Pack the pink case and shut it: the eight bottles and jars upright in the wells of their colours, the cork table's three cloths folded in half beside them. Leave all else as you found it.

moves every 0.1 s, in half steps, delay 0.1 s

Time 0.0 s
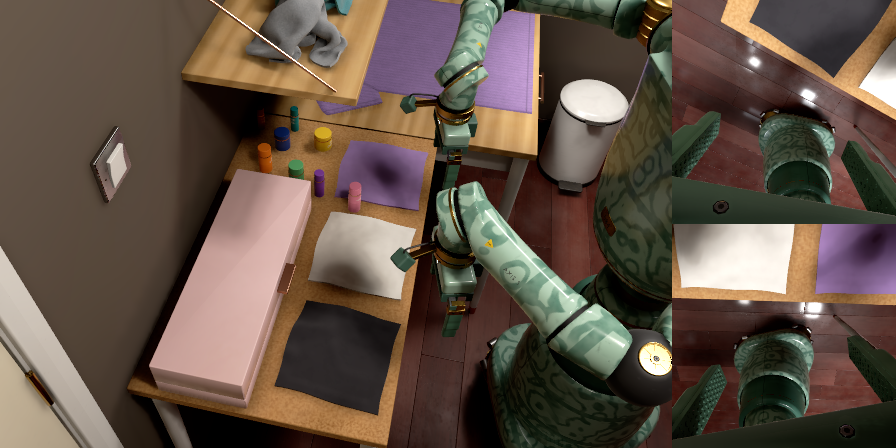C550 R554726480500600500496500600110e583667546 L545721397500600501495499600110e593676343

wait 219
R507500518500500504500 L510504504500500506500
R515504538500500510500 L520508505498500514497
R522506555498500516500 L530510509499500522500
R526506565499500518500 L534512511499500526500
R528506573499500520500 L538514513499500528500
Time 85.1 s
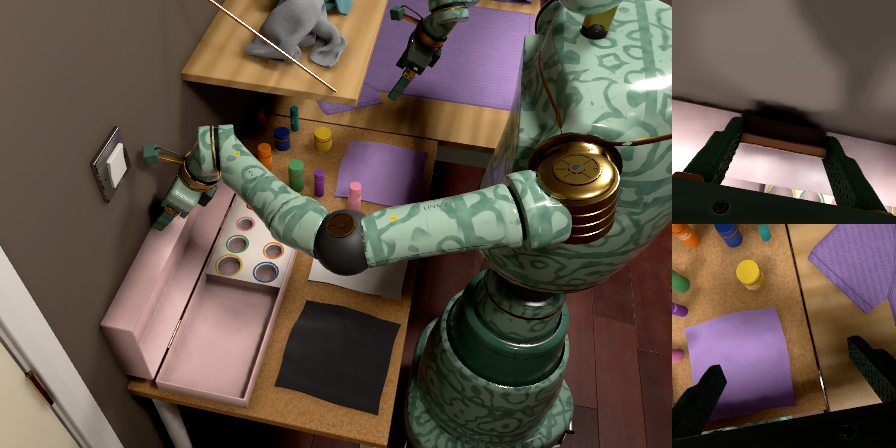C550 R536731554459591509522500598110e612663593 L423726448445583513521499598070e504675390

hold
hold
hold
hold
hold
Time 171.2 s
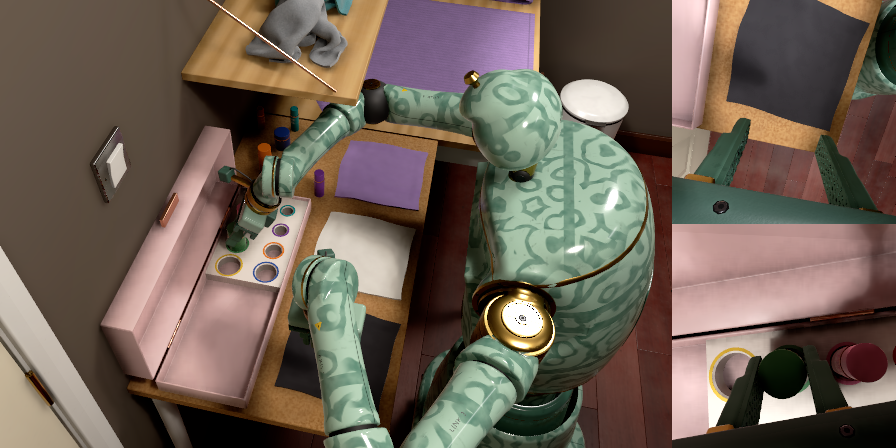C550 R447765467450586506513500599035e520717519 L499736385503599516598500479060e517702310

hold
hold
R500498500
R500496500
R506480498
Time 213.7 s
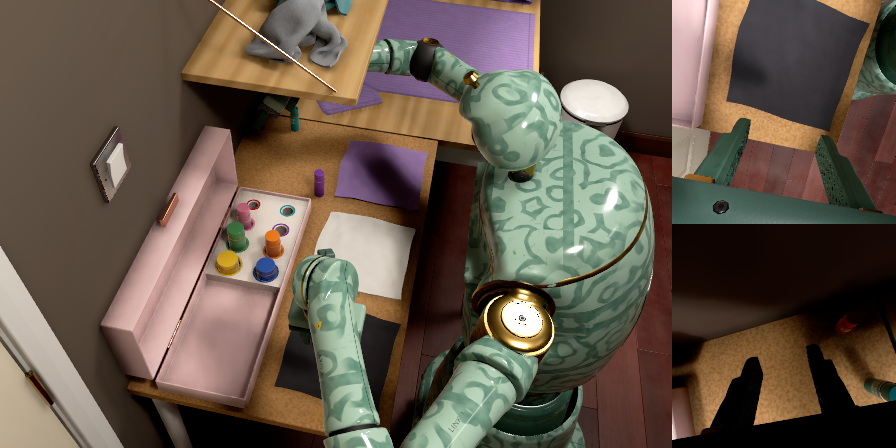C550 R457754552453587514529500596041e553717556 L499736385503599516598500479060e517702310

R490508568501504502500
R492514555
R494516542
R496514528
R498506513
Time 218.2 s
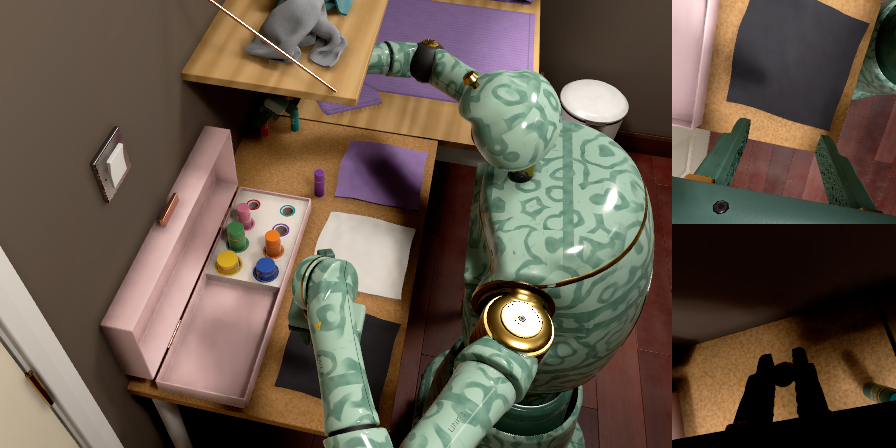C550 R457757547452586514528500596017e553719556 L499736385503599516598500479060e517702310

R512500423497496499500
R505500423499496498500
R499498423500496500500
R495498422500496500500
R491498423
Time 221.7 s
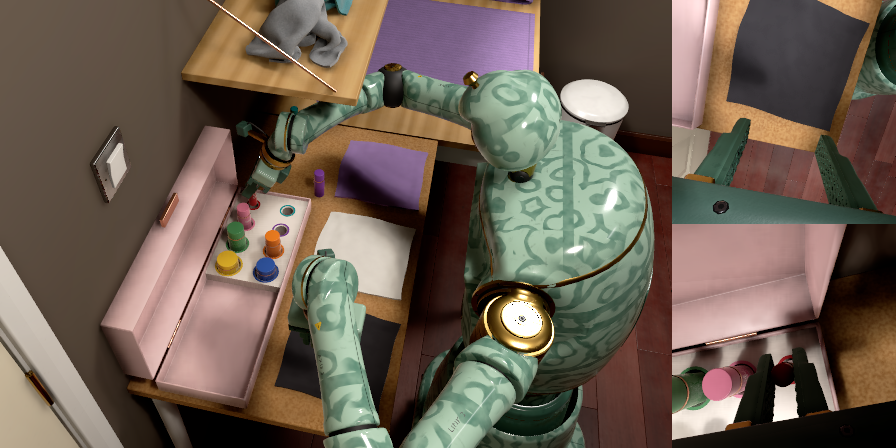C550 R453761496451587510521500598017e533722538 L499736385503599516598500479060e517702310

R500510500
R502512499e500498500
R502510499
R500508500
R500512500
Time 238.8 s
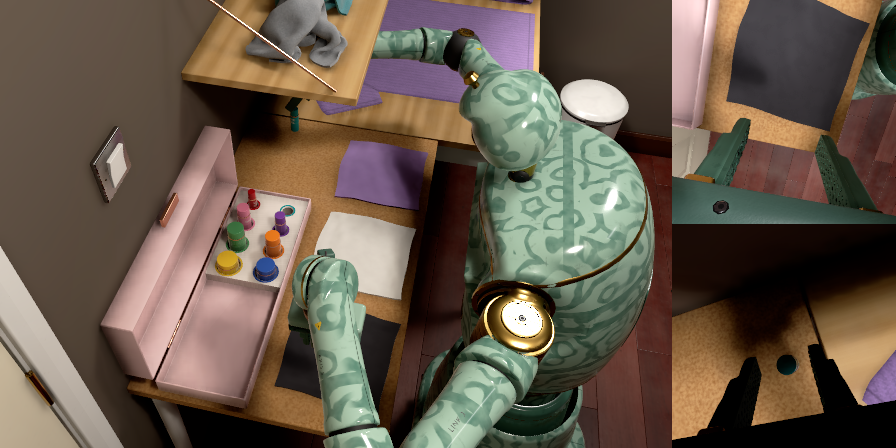C550 R476757567452586516531500595044e573716565 L499736385503599516598500479060e517702310

hold
hold
hold
hold
hold
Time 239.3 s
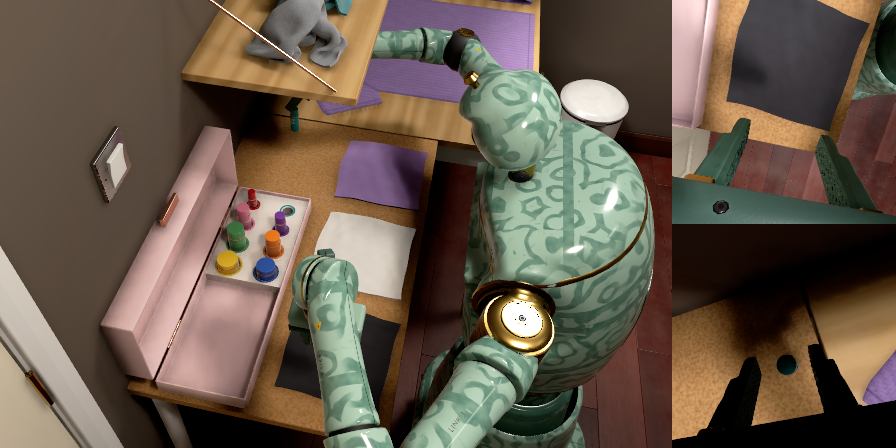C550 R476757567452586516531500595044e573716565 L499736385503599516598500479060e517702310

hold
hold
hold
hold
hold
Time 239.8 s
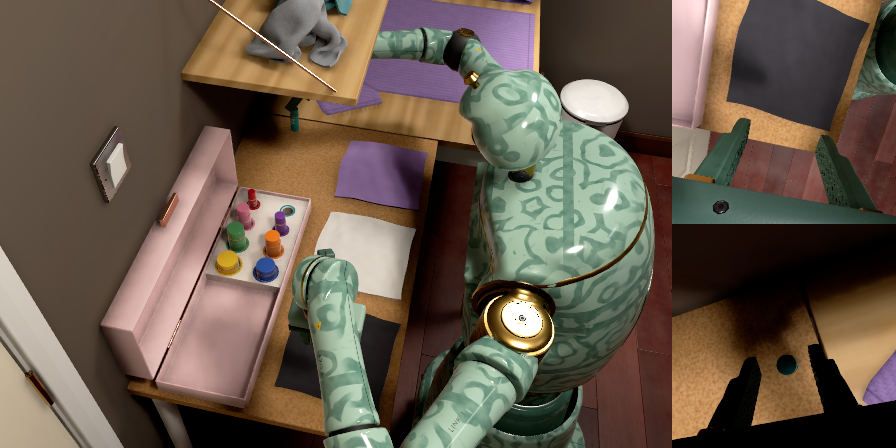C550 R476757567452586516531500595044e573716565 L499736385503599516598500479060e517702310

hold
hold
hold
hold
hold
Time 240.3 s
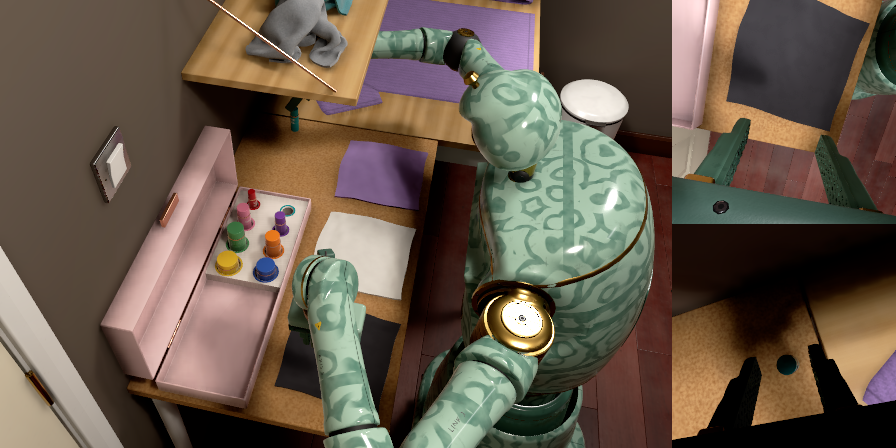C550 R476757567452586516531500595044e573716565 L499736385503599516598500479060e517702310

hold
hold
hold
hold
hold
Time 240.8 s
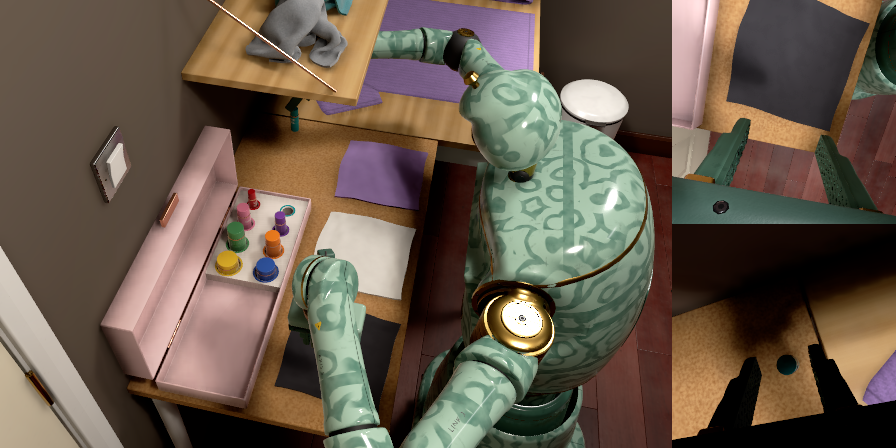C550 R476757567452586516531500595044e573716565 L499736385503599516598500479060e517702310

hold
hold
hold
hold
hold
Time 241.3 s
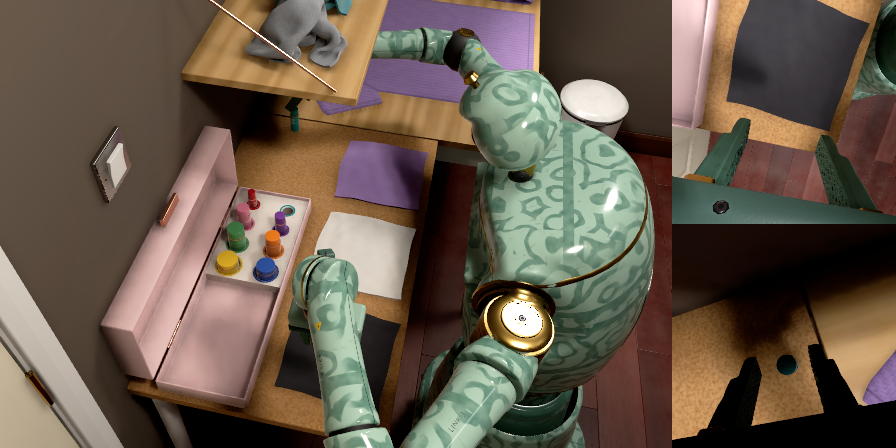C550 R476757567452586516531500595044e573716565 L499736385503599516598500479060e517702310

hold
hold
hold
hold
hold
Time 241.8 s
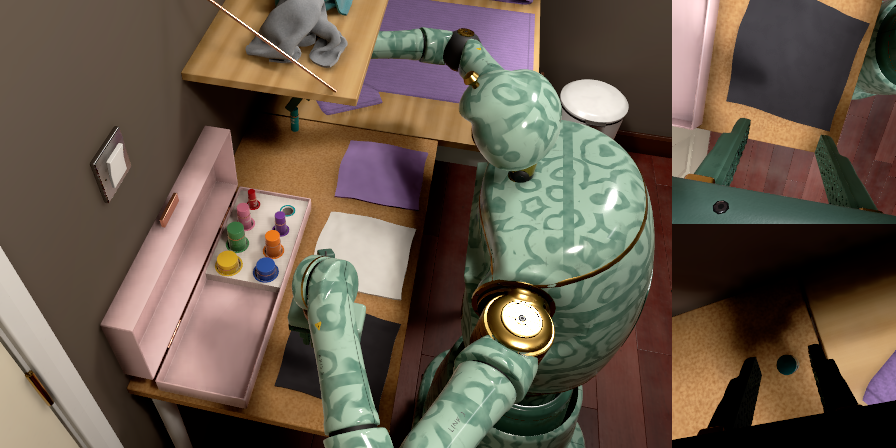C550 R476757567452586516531500595044e573716565 L499736385503599516598500479060e517702310

hold
hold
hold
hold
hold
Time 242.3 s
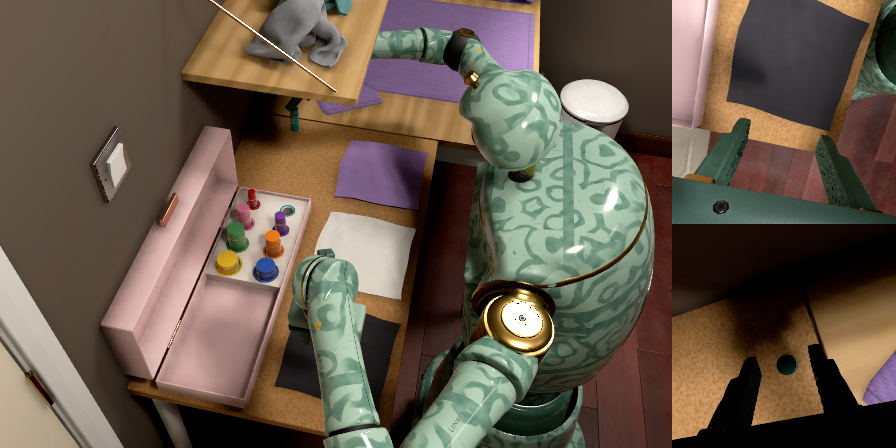C550 R476757567452586516531500595044e573716565 L499736385503599516598500479060e517702310

hold
hold
R500508500500500500497
R500518500
R498528501500500500497
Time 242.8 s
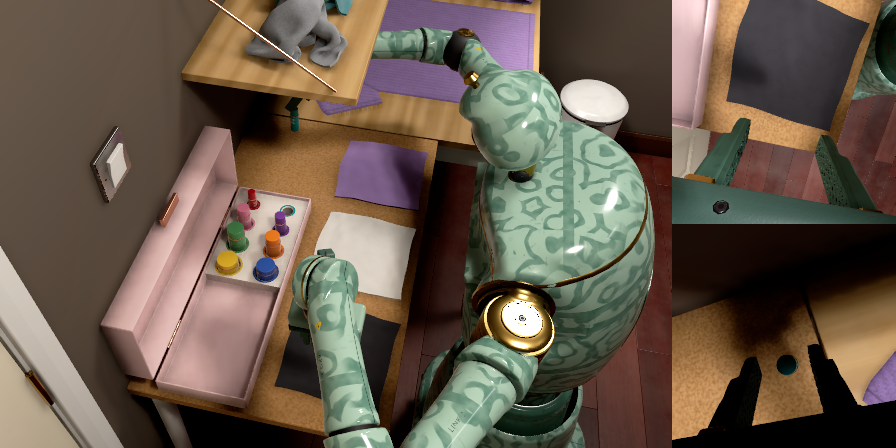C550 R476758567452587516531500595041e573717565 L499736385503599516598500479060e517702310

R496532501498500501494
R496530501
R498526501
R499522498
R499516498
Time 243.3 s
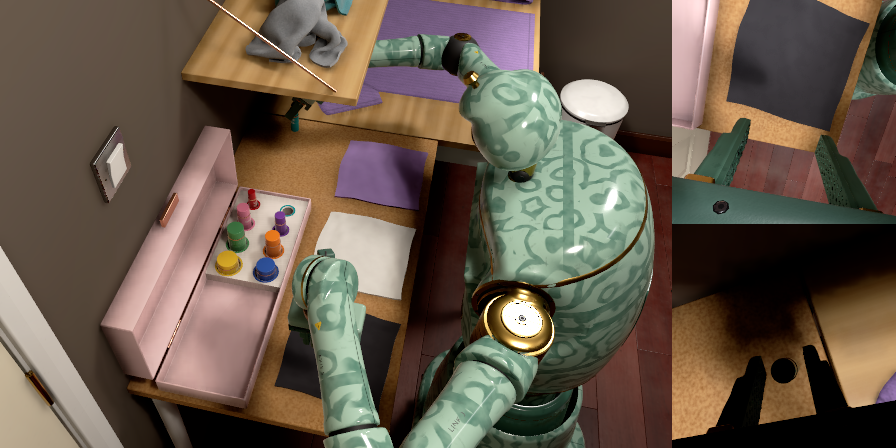C550 R475766567452587515531501595035e573719564 L499736385503599516598500479060e517702310

R500510500
R501504502500500500497
R501498502500500500497
R502498499500500500494
hold
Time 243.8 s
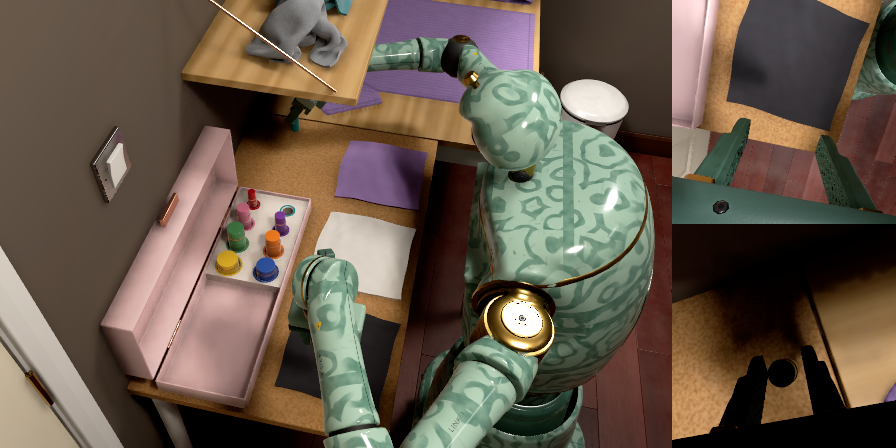C550 R474768567452587515531501595025e572720564 L499736385503599516598500479060e517702310

R502498499500500500494
R500498500
R500498500500500500494
hold
hold
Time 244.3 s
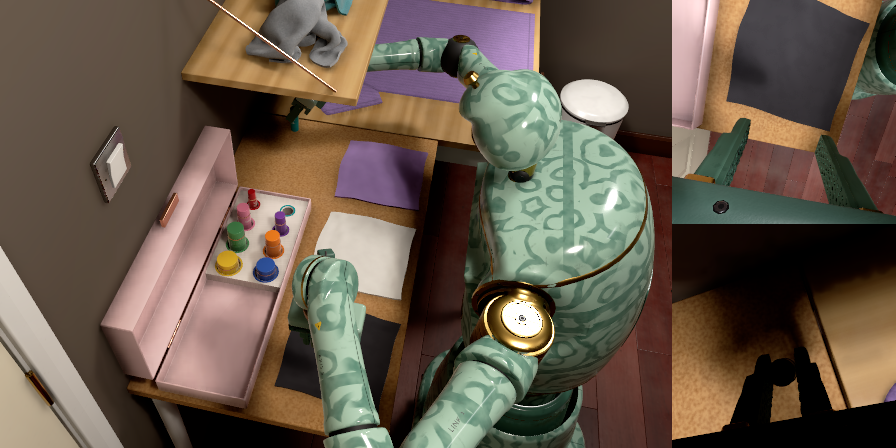C550 R474768567452587515531501595020e572720564 L499736385503599516598500479060e517702310

hold
hold
R502496499
R502482499
R501464497
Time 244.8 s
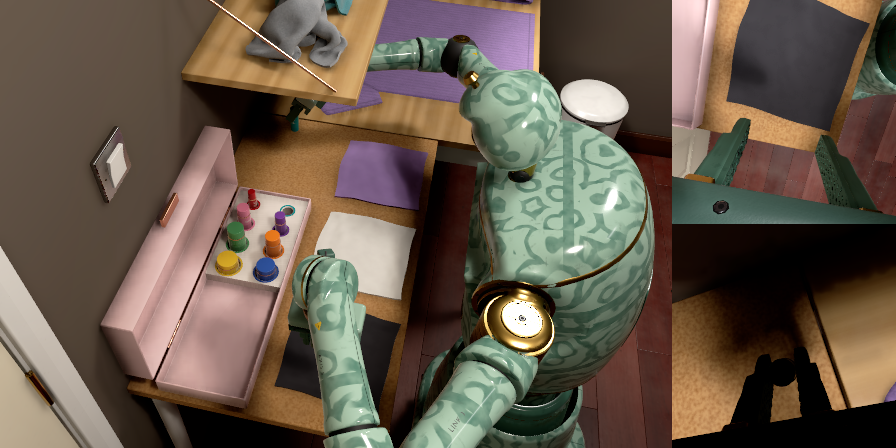C550 R475768567453587515531501595020e573720564 L499736385503599516598500479060e517702310

R501448489
R499444475
R500460452500498500500
R500482433
R500496425502498499500e482494495
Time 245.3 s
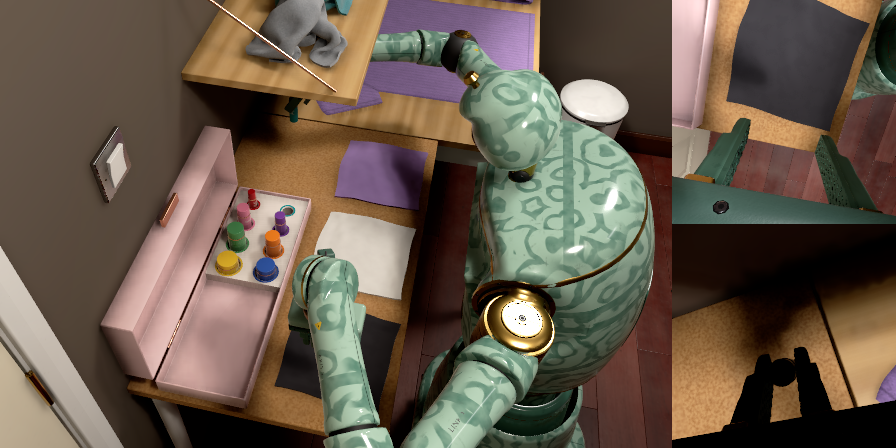C550 R474757562452587515531501595020e571717564 L499736385503599516598500479060e517702310

R498498421500496500500
R500498418500496500500
R500500420499496498500
R498500421
R500500420500496500500
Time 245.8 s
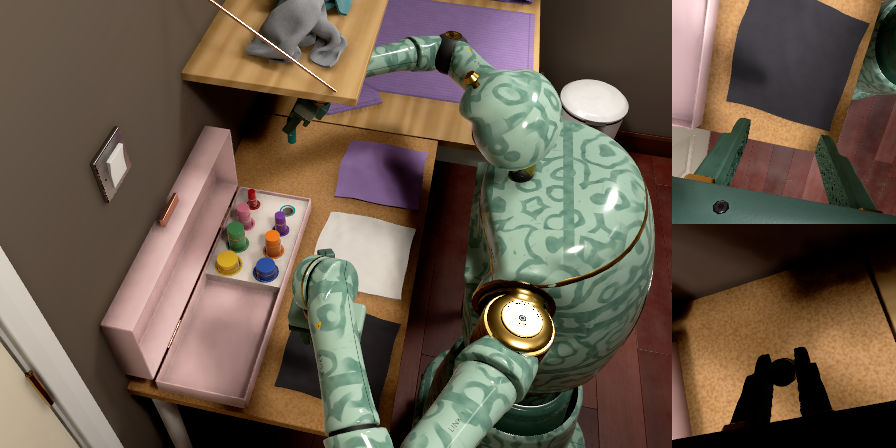C550 R474756541452586514528500596020e565717562 L499736385503599516598500479060e517702310

R501500422500496500500
R501500422
R498498421500496500500
R500500420500496500500
R500500420499496498500
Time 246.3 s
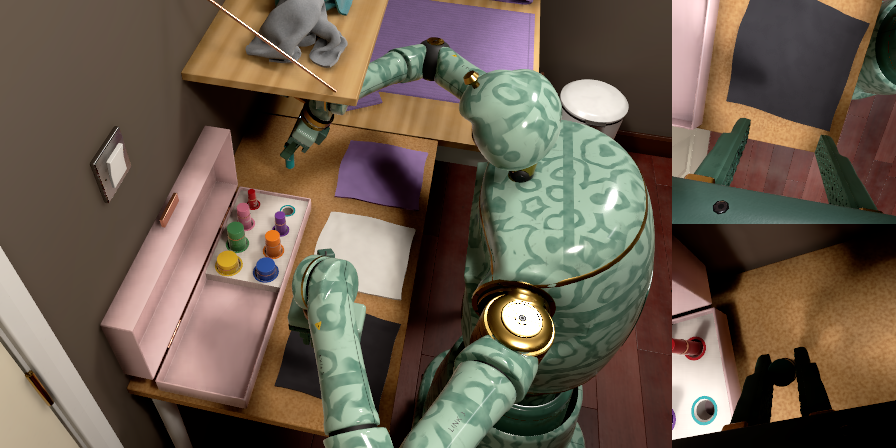C550 R473757520451586513525500597020e555718558 L499736385503599516598500479060e517702310

R500498420
R500498425500496500500
R500500427
R501502435
R500504446500498500500
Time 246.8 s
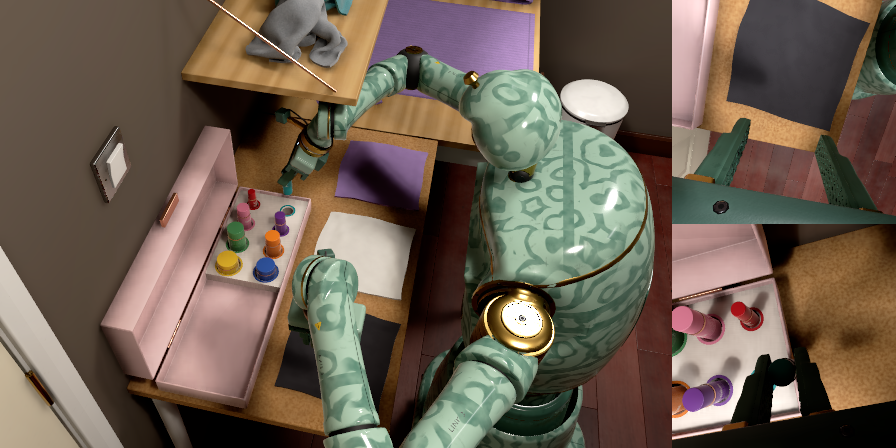C550 R473757499451587512523500597020e543718549 L499736385503599516598500479060e517702310

R501514468
R502522487
R501516497
hold
hold
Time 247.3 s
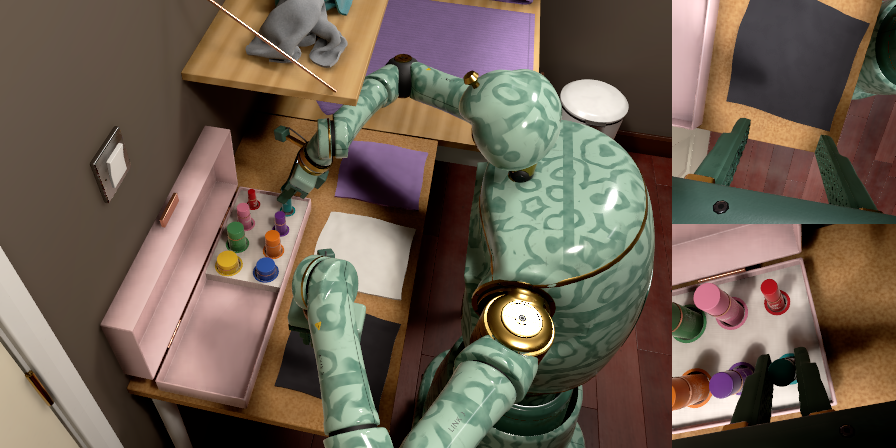C550 R473761491451587511522500598020e539720545 L499736385503599516598500479060e517702310

hold
hold
hold
hold
hold
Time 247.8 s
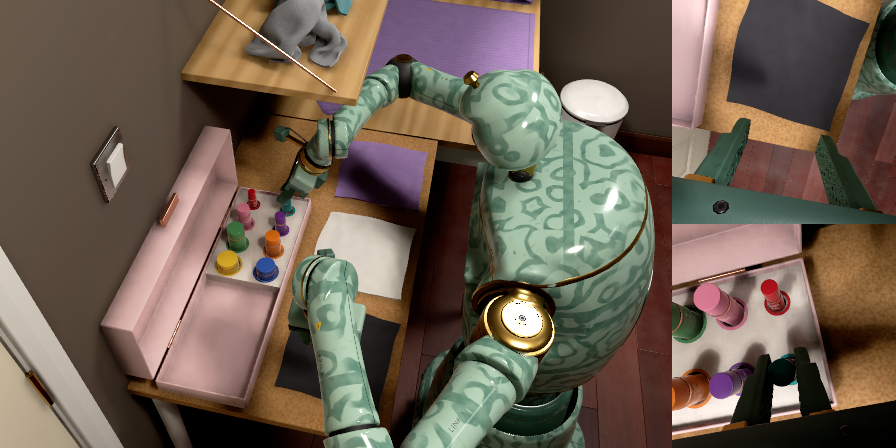C550 R473760491451587511522500598020e539720545 L499736385503599516598500479060e517702310

hold
hold
hold
hold
hold
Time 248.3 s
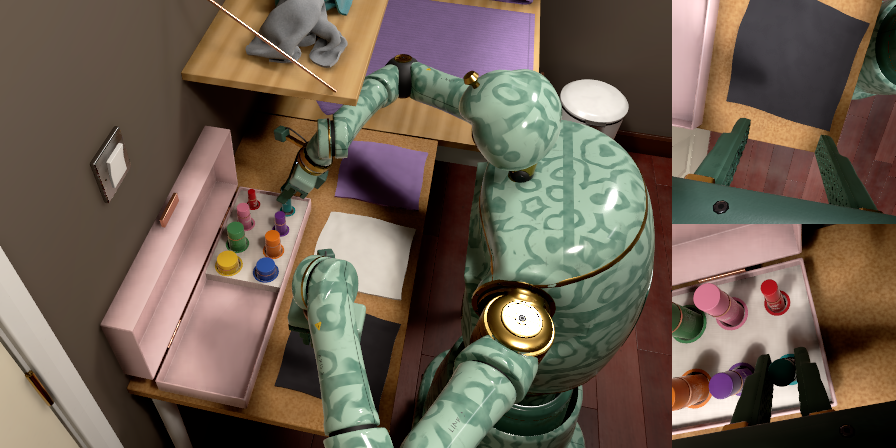C550 R473760491451587511522500598020e539720545 L499736385503599516598500479060e517702310

hold
hold
hold
R502500499
R502504499
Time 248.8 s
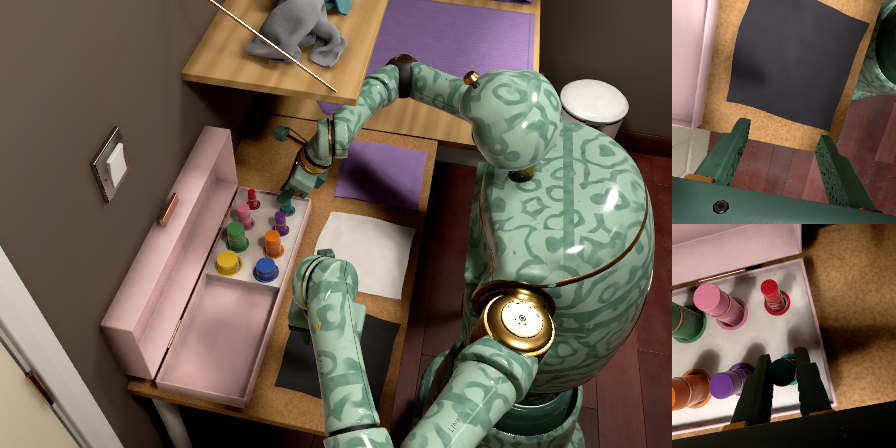C550 R473760491451587511522500598020e539720545 L499736385503599516598500479060e517702310

R502508499
R502510499
R502510499
R502510499
R500510500
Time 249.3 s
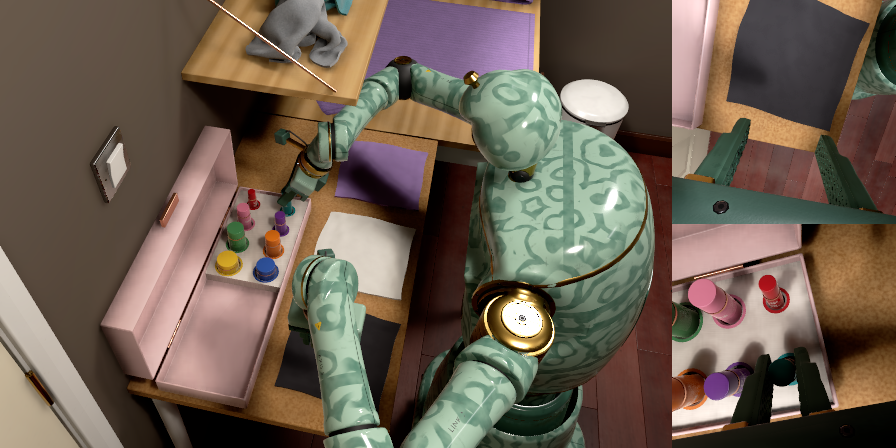C550 R473763491451587511522499598020e539722545 L499736385503599516598500479060e517702310

R500510500
R502510499
R502510499
R502510499
R500510500
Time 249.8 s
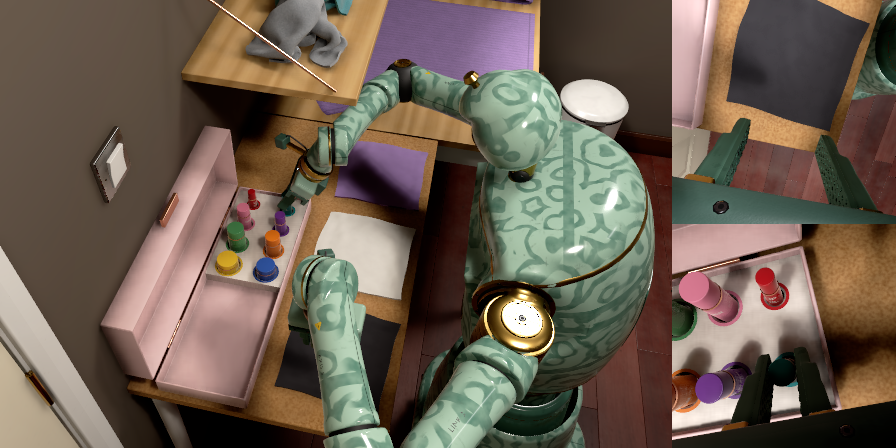C550 R473766491451587511522500598020e539724545 L499736385503599516598500479060e517702310

R500510500
R502510499
R500500500
hold
hold
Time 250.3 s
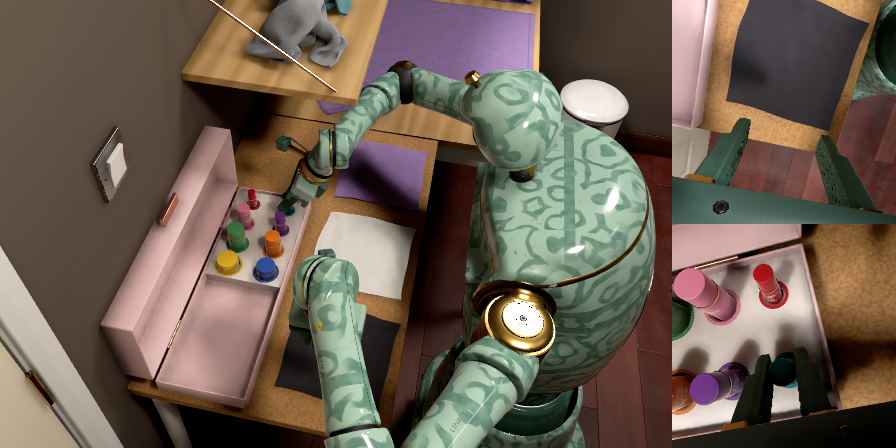C550 R473767491451586512522499598020e539724545 L499736385503599516598500479060e517702310

hold
hold
hold
hold
hold
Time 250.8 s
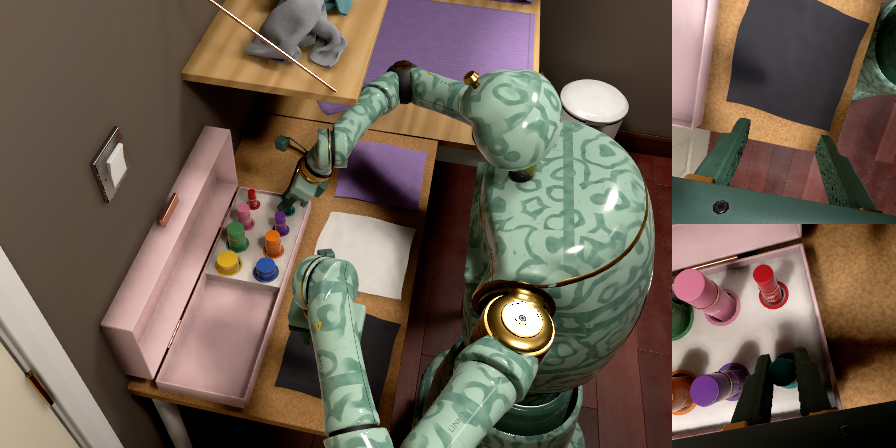C550 R473767491451587511522499598020e539724545 L499736385503599516598500479060e517702310

hold
hold
hold
hold
hold
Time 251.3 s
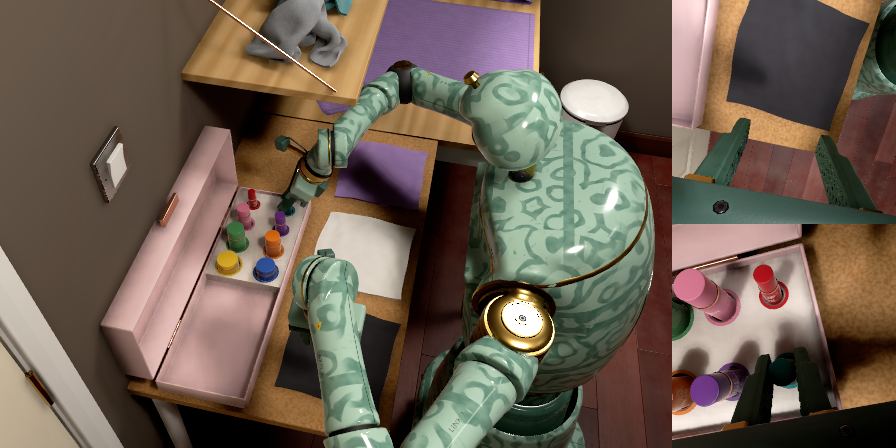C550 R473767491451587511522499598020e539724545 L499736385503599516598500479060e517702310

hold
hold
hold
hold
hold
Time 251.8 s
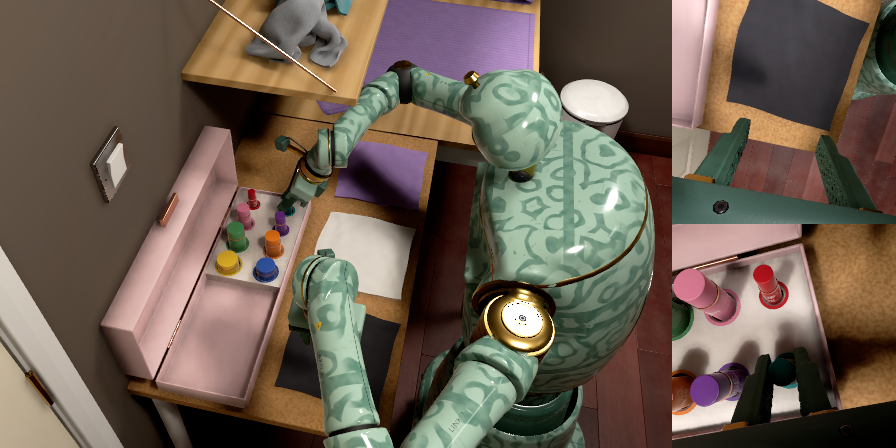C550 R473767491451587511522499598020e539724545 L499736385503599516598500479060e517702310

hold
hold
hold
hold
hold
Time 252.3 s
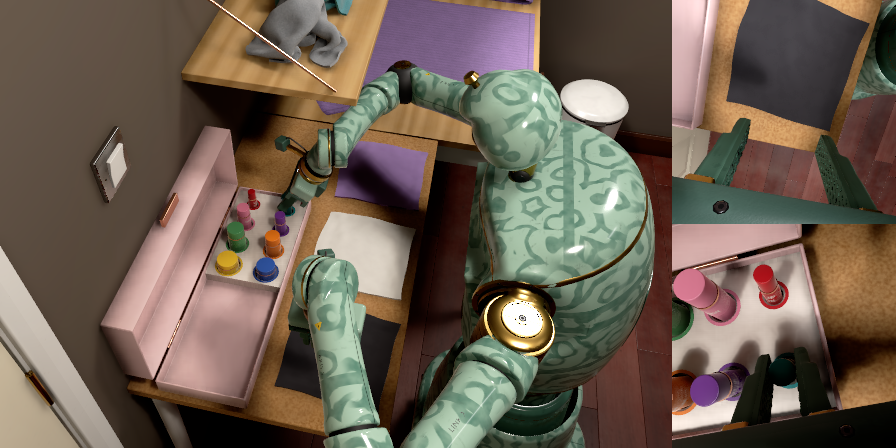C550 R473767491451587511522499598020e539724545 L499736385503599516598500479060e517702310

hold
hold
hold
hold
hold
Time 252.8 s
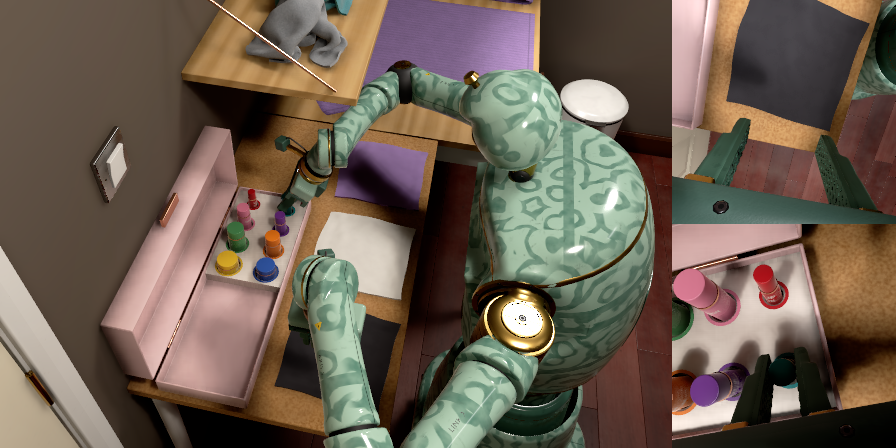C550 R473767491451587511522499598020e539724545 L499736385503599516598500479060e517702310

hold
hold
hold
hold
hold
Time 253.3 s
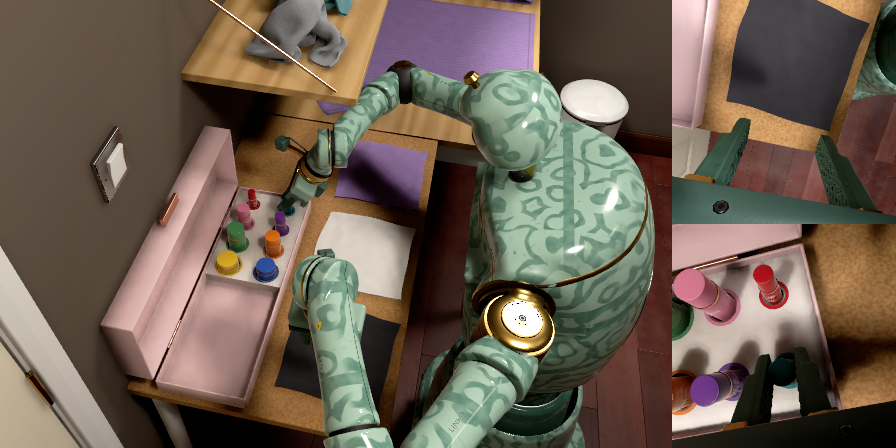C550 R473767491451587511522499598020e539724545 L499736385503599516598500479060e517702310

hold
hold
hold
hold
hold
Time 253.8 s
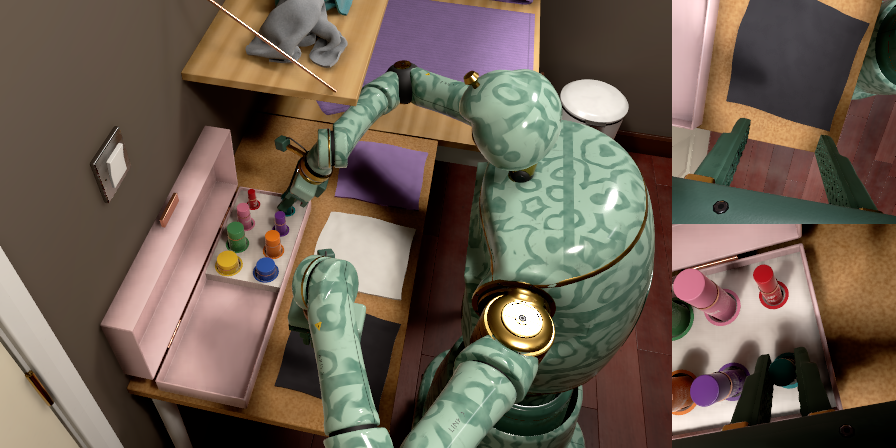C550 R473767491451587511522499598020e539724545 L499736385503599516598500479060e517702310

hold
hold
hold
hold
hold
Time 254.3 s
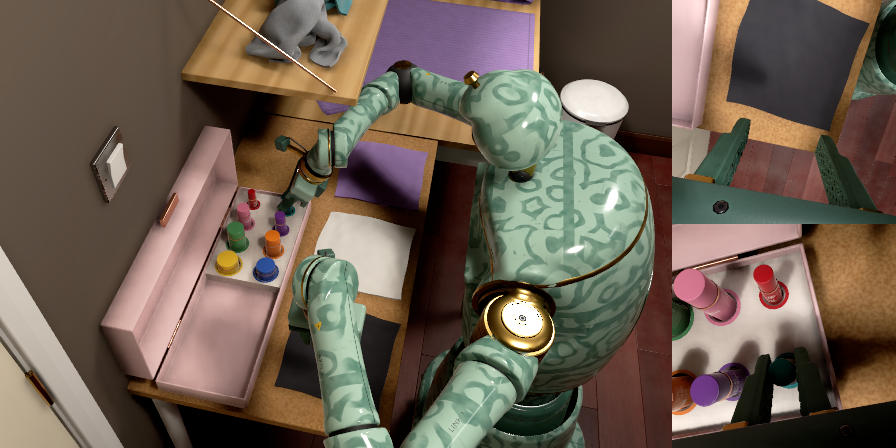C550 R473767491451587511522499598020e539724545 L499736385503599516598500479060e517702310

hold
hold
hold
hold
hold
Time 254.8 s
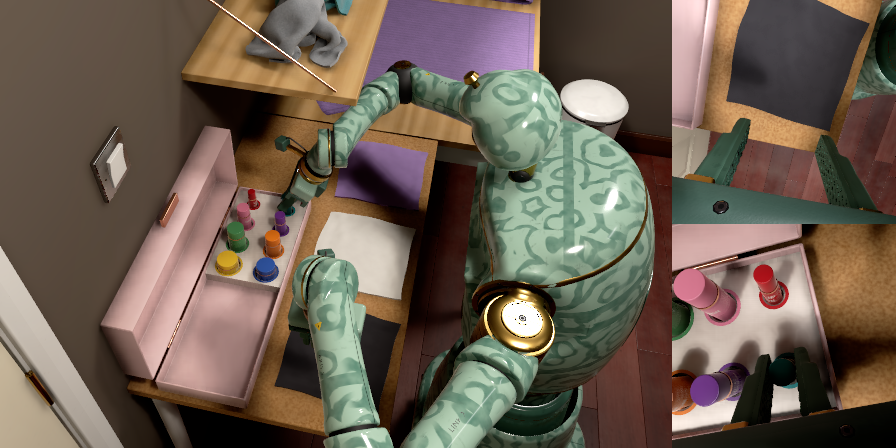C550 R473767491451587511522499598020e539724545 L499736385503599516598500479060e517702310

hold
hold
hold
R502500499500500500512
hold
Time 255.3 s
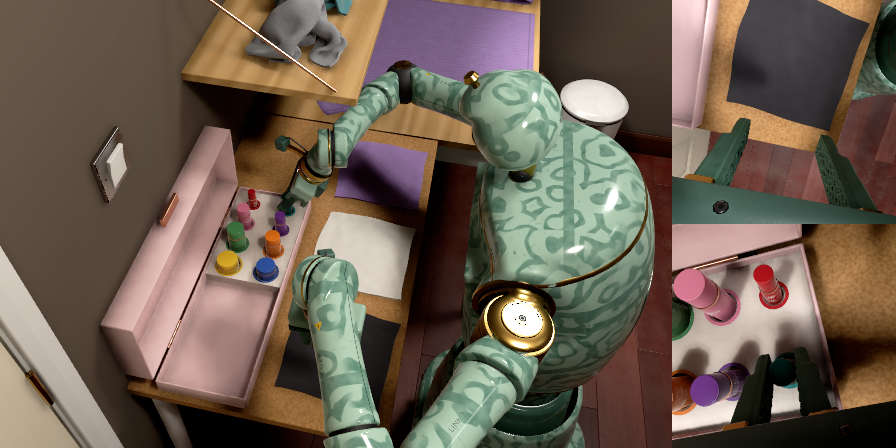C550 R473767491451587511522499598020e539724545 L499736385503599516598500479060e517702310

hold
hold
R502488499 L502500499
R508470500 L502506499
R513450494500498500500 L502510499
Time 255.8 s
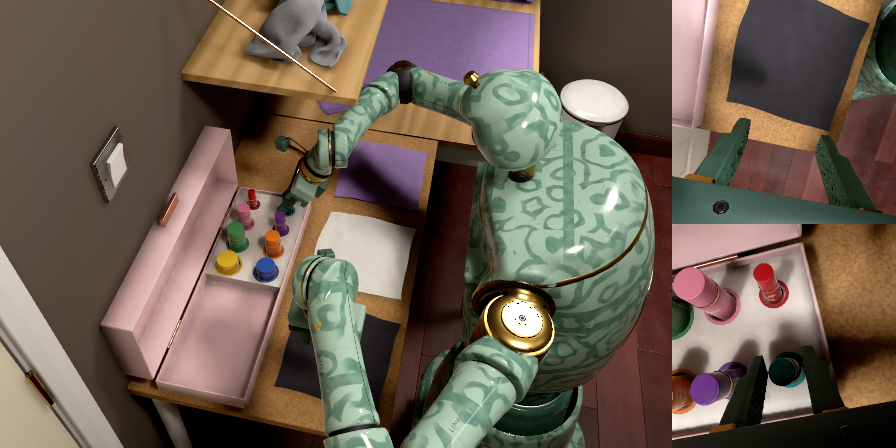C550 R473766491451587511522499598032e539724545 L499736385503599516598500479060e517702310

R519438481500494500500 L502512499498502501500
R522444462499488498505 L500512500
R522470435499478496500 L501514502
R520492416500470494504 L503516501498500501497
R520500410500468494500 L502518499
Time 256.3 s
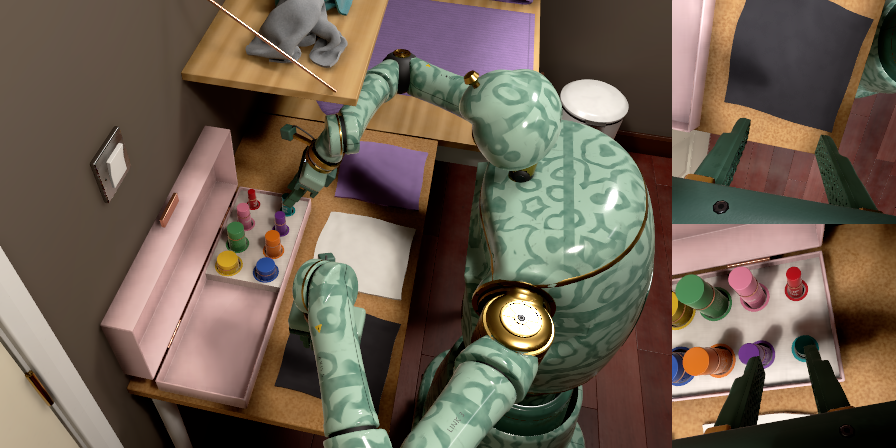C550 R478754481452587505509500600041e534716541 L499740386503599515598500478060e517704310

R521498412501468496503 L502520499498502501500
R522500416501470496500 L502522499
R522500422500470494500 L503522501498502501500
R522502430500468494500 L500524500
R525502440502468493500 L501524502498502501497
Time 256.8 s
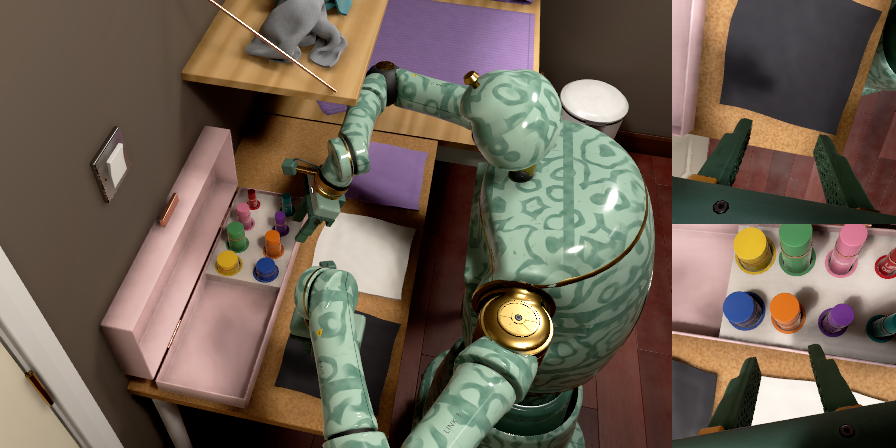C550 R483754460456590494484499599044e527716531 L499745386503599513597500477057e517706310

R526504450504470492500 L503524501
R526504456506470492503e487508471 L502524499498502501500
R526504463506470492500 L502526499
R525504467506470492500 L503524501498502501497
R525504467506470492500 L503524501496502501500
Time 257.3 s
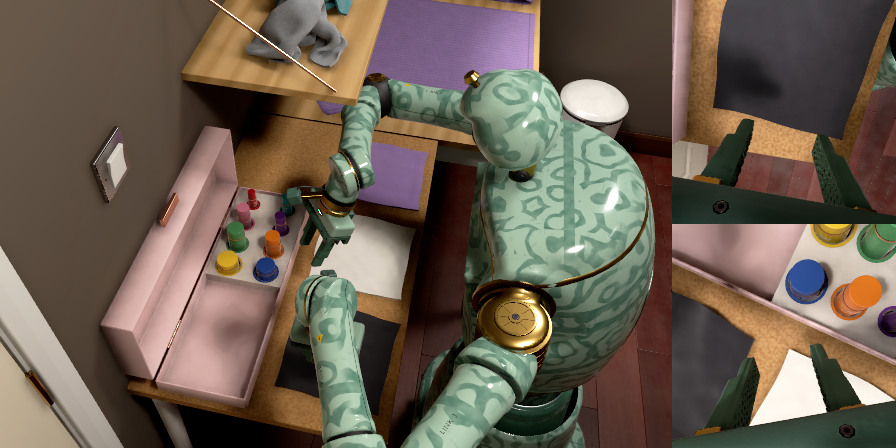C550 R490756446467593486454497588047e522718522 L499753386503599511597500476050e517709311

R527504466506470492500 L502522499
R527504466506472492500 L500522500
R526504469508472491500 L502520499498502501500
R526504469508470491500 L503518501
R528504468506470492500 L501518502498500501497
